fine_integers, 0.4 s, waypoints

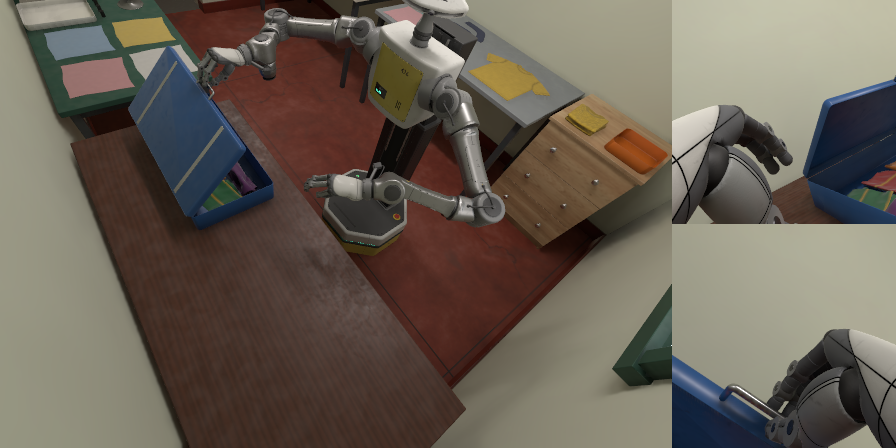R 733 -295 1117, 73 -3 -68, 68 -2 73, 5, tips 16 38 135, 25 59 135, 6 60 135, -11 44 68. L 631 209 1023, 39 -58 -72, -74 27 -62, 59, tips 12 -13 134, 26 -88 135, 7 -89 135, -11 -43 72. Base. Camera 1035 658 1776, -42 -35 -84, -78 61 14
73278,-29543,111727,17636,16996,7338,496,1647,3829,13474,2543,5914,13542,624,5976,13512,-1104,4395,6823,63150,20946,102332,-14736,24699,-11681,5882,1247,-1331,13402,2583,-8809,13530,694,-8856,13497,-1064,-4319,7161,0,0,0

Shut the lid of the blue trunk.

72578,-29429,110981,17589,16898,7425,0,1769,4271,13383,2511,5811,13484,666,5916,13487,-1105,4396,6814,63159,20973,102324,-14738,24696,-11690,5905,1271,-1382,13402,2580,-8744,13533,690,-8786,13500,-1065,-4349,7130,-14,-4,1
